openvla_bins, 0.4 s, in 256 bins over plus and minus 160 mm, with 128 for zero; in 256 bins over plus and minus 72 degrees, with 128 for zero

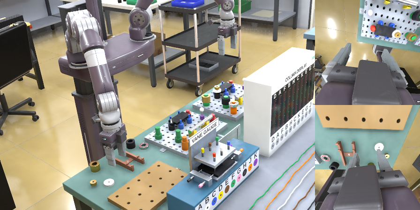R -146 189 1426, 10 88 46, -50 44 -75, 54. L 344 -273 1946, 9 89 46, -67 39 -63, 94. Base. Camera 892, -10 -89 -46

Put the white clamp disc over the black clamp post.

103 171 124 130 145 137 146 128 128 128 128 128 128 255 128 128 128
